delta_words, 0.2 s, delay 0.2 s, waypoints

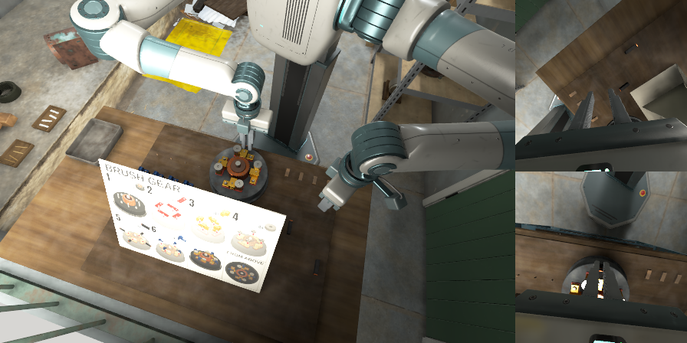R -11 664 411, 0 100 -1, 96 0 -28, 9. L 202 584 198, 0 100 0, -70 0 -72, 33. Base. Camera 746, 3 90 43, 100 -3 0

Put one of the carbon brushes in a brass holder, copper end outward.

R left 3 up 1 near 7 tipaway 0 close 9 L right 0 B500500500
